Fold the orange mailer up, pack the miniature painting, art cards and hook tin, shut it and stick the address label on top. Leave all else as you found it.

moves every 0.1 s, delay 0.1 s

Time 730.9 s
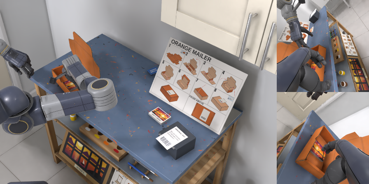C543 R418785571523596516443500582088t515495624i524598626m507599625r490540566l478539559e460717480 L355780584517597518410508542040t515480624i523426625m506425625r490460566l479461560e279788567

R540499474500511500500e503495460
R540499484500516500500
R540499491499518500500
R539500493499518500500
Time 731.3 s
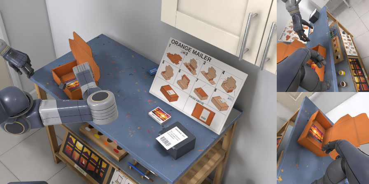C543 R435784561525596511460500592088t515495624i524598626m507599625r490540566l478539559e461715462 L355780584517597518410508542040t515480624i523426625m506425625r490460566l479461560e279788567

R538500494500518500500e499496490
R539499494500518499500e499495492
R539499494500518499500e499496495
R538499494500519500500e499497497
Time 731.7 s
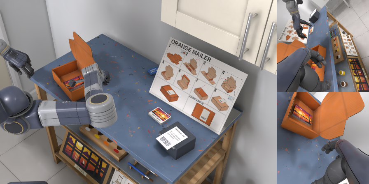C543 R453784558527596504487500599088t515495624i524598626m507599625r490540566l478539559e461714457 L355780584517597518410508542040t515480624i523426625m506425625r490460566l479461560e279788567

R538499494500518500500e499498499
R538499494500518499500
R539499494500518499500
R538499494500518500500
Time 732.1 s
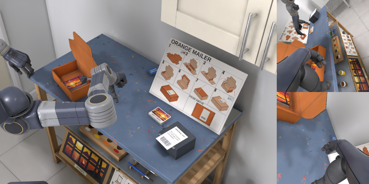C543 R470784555527596496515500599088t515495624i524598626m507599625r490540566l478539559e460713456 L355780584517597518410508542040t515480624i523426625m506425625r490460566l479461560e279788567

R538499494500518500500e501501506
R538499494500518499500e501500508
R538499494500518499500e501501510
R539499494500518500500e501502511
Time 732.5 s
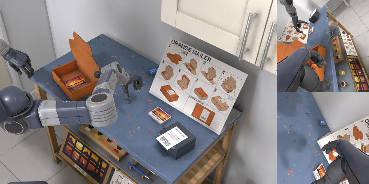C543 R488784552525596488542500591088t515495624i524598626m507599625r490540566l478539559e461714458 L355780584517597518410508542040t515480624i523426625m506425625r490460566l479461560e279788567

R539499494500518499500e501503513
R538501494500518499500e501505515
R536508494500517500500e501508516
R533517494500515500500
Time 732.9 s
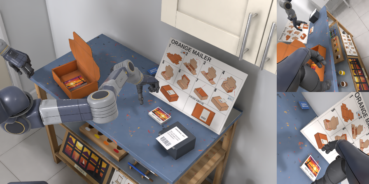C543 R505785550520596482565500576088t515495624i524598626m507599625r490540566l478539559e461715463 L355780584517597518410508542040t515480624i523426625m506425625r490460566l479461560e279788567

R525525496500512499500
R514530497500507499500
R505531498500503499500
R501528499e500515507
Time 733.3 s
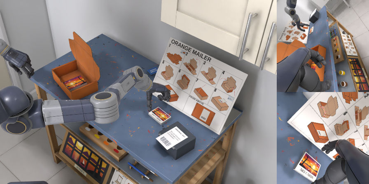C543 R515797548517596479576501565088t515495624i524598626m507599625r490540566l478539559e462722469 L355780584517597518410508542040t515480624i523426625m506425625r490460566l479461560e279788567

R499519499
R499508500
hold
hold
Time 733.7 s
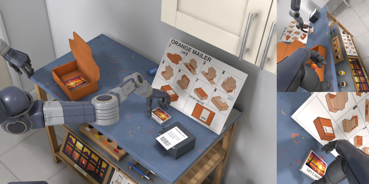C543 R515804548518596479576500565088t515495624i524598626m507599625r490540566l478539559e462727471 L355780584517597518410508542040t515480624i523426625m506425625r490460566l479461560e279788567

hold
R500505499500499500500t500508500i500492500m500492500
R501512498t500512500i500489500m500488500
R501516499500499500500t500511500i500489500m500488500
R500514500t500511500i500490500m500488500
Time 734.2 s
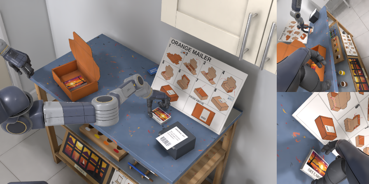C543 R515806548518596479576501565074t515502625i524591626m506592625r490540566l478539559e462729471 L355780584517597518410508542040t515480624i523426625m506425625r490460566l479461560e279788567

R499508499t500511500i500489500m500489500
Rt500501500i500501500m500500499
Rt501506500i500499500m500500499r500500499l501500499
Rt501512500i499497500m500497499r500500497l501500497
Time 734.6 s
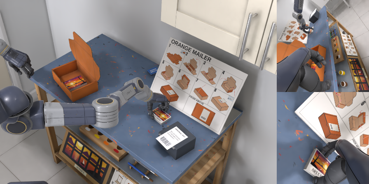C543 R515810548518596479575500566060t515508625i524584626m506583626r490540566l478539559e462731472 L355780584517597518410508542040t515480624i523426625m506425625r490460566l479461560e279788567

Rt501514499i500495499m500494499
Rt501515499i500493499m500492499r500500497
Ri500492500r500500497l500500498
Rm500492499l500500498
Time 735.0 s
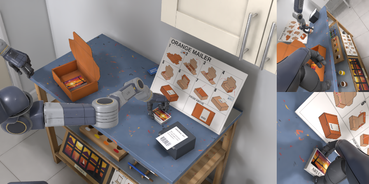C543 R515810548518596479575500566059t515510625i524584625m507584625r490540563l479539556e462731472 L355780584517597518410508542040t515480624i523426625m506425625r490460566l479461560e279788567

Rr500500497l500501498
R499500499
R499491499r500501497l500501498
R499481499e501486499
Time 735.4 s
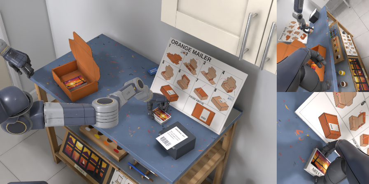C543 R515810548518596479575500566059t515510625i524584626m507584625r490540560l479540554e462731472 L355780584517597518410508542040t515480624i523426625m506425625r490460566l479461560e279788567

R499476499
R499478499t501515499i499490499r500501498l500501498
R499486500
hold
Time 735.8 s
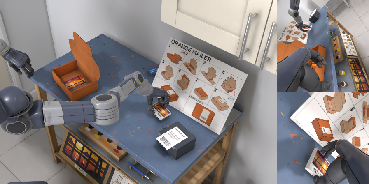C543 R515801548518596479575500566057t515510625i524584626m507581625r490541557l478541552e462726470 L355780584517597518410508542040t515480624i523426625m506425625r490460566l479461560e279788567

Rr499501499
hold
R499497499
R499485499
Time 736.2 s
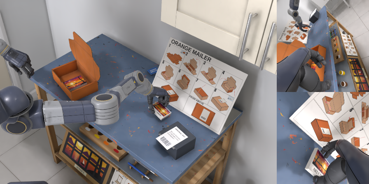C543 R515801548518596479575501566057t515510625i524584626m507581625r490542556l478542551e462725470 L355780584517597518410508542040t515480624i523426625m506425625r490460566l479461560e279788567

R498471499
R490462500500496500500e499480492
R481462502500491500500e498477488
R471476503500486500500t502515498m499496500r500501500e498483485
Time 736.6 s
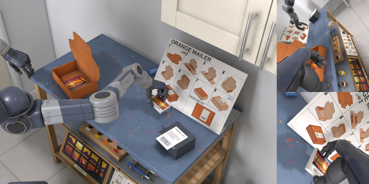C543 R513788548519596480572500569057t514510625i524584626m507581625r490542556l478542551e462720467 L355780584517597518410508542040t515480624i523426625m506425625r490460566l479461560e279788567

R463491503500483500500
R460498504500482500500
R460500504500482500500
R460500504500482501500e499497489
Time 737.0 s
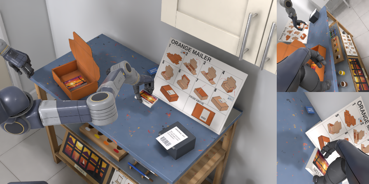C543 R499784550523596484555500583057t515511624i524585625m506581625r490543556l478542551e461714460 L355780584517597518410508542040t515480624i523426625m506425625r490460566l479461560e279788567

R460499504500482501500e499497491
R460500503500482500500e499498492
R460500504500482500500e499499495
R461500504500482501500e500501495
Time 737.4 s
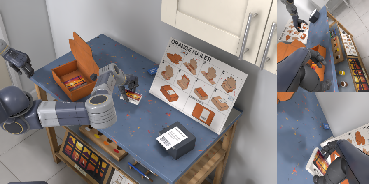C543 R479784552527596492527500596057t515511624i524585625m506581625r490543556l478542551e460713456 L355780584517597518410508542040t515480624i523426625m506425625r490460566l479461560e279788567

R460500504500482501500e500501497
R460500503500482500500e500501499
R460499504500482500500e500501502
R460499504500482501500e501502503
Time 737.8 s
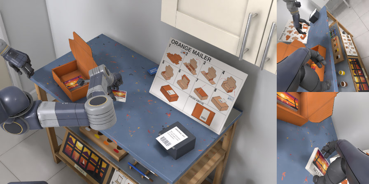C543 R462784555528596500499500600057t515511624i524585625m506581625r490543556l478542551e460713454 L355780584517597518410508542040t515480624i523426625m506425625r490460566l479461560e279788567

R460500504500481501500e501502505
R461500503500481500500
R461500504500482500500
R460499505500482501500
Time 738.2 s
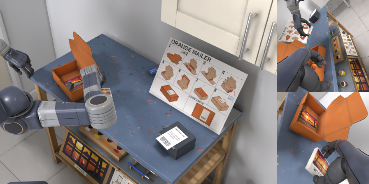C543 R447784557527596507474501597057t515511624i524585625m506581625r490543556l478542551e461714456 L355780584517597518410508542040t515480624i523426625m506425625r490460566l479461560e279788567

R459500507500482501500e502505516
R459501514500484500500e502504525
R458501523500486500500e500507538
R463501533500491500500e497505546
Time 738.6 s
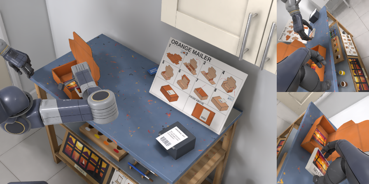C543 R427785563524596514447501585057t515511624i524585625m506581625r490543556l478542551e461716464 L355780584517597518410508542040t515480624i523426625m506425625r490460566l479461560e279788567

R468501540500496500500e493503550
R472501543e488505552
R474502544e485506549
R478506544e483509545
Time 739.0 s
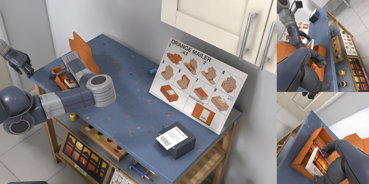C543 R413785581523596515442501581057t515511624i524585625m506581625r490543556l478542551e458718486 L355780584517597518410508542040t515480624i523426625m506425625r490460566l479461560e279788567

R484511543e481513541
R493521537e484520531
R500529528e487525523
R503532514e492522512
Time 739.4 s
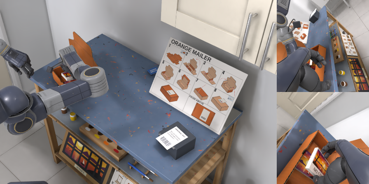C543 R407793599523596515442501581057t515511624i524585625m506581625r490543556l478542551e450724504 L355780584517597518410508542040t515480624i523426625m506425625r490460566l479461560e279788567

R502531503e496518505
R501523499e499515500
R501515498e500510499
R501508498501500500500e500506499
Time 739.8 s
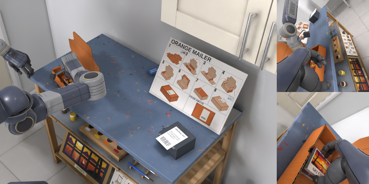C543 R407805602523596515442501581057t515511624i524584625m506581625r490543556l478542551e448732508 L355780584517597518410508542040t515480624i523426625m506425625r490460566l479461560e279788567

Re500501500
hold
Rt501515499i498491499m501496500
Rt501511500i498493500m501497501
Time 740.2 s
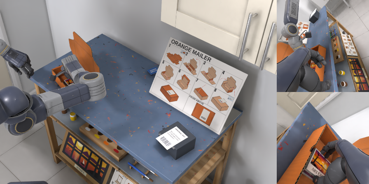C543 R407805602522596517442499581057t515510624i524584625m505580624r490543556l478542551e448732508 L355780584517597518410508542040t515480624i523426625m506425625r490460566l479461560e279788567

Rt500504500i500498500m500499500
Rt500499500i501501500m500501500
Rt500498500i501502500m500503500
Rt500497500i500504500m500504501
